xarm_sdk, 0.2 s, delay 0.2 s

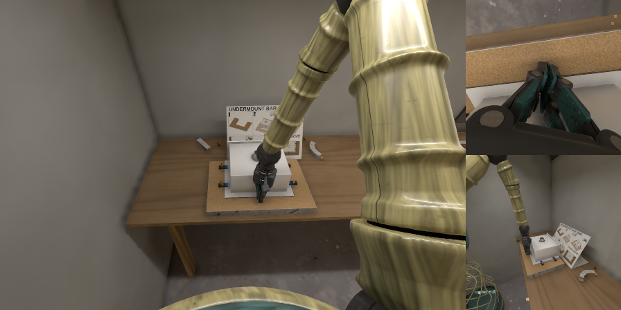R 593 -316 922, 2 1 -100, 65 76 2, 3. Base. Head -19 41. Camera 130 -28 1609, 71 -24 -66, -32 -95 0
arm.set_servo_cartesian([592.9, -315.8, 921.7, 179.1, 0.4, 139.1])
arm.set_gripper_position(23)
base.move(0.0, 0.0, 0.0)
head.move(-18.9, 41.2)

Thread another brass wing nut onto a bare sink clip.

arm.set_servo_cartesian([591.2, -314.7, 919.3, 179.5, -0.2, 86.6])
arm.set_gripper_position(0)
